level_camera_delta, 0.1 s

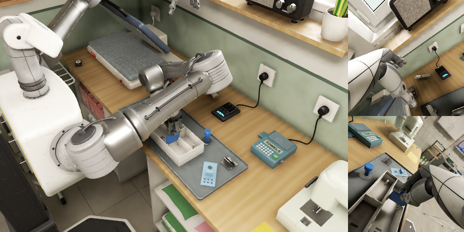R -8 820 835, 3 100 -7, 62 -7 -78, 0, tips 17 42 134, 26 58 135, 6 57 135, -11 47 60. L 36 435 1099, 0 100 0, -78 0 -62, 104, tips 9 10 133, 25 -112 135, 6 -113 135, -11 -113 131. Camera 938, 0 66 75, 100 1 0

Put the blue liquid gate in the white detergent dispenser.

R499506500501500498500t501516494i498493497m500493497r500499500 L500500500
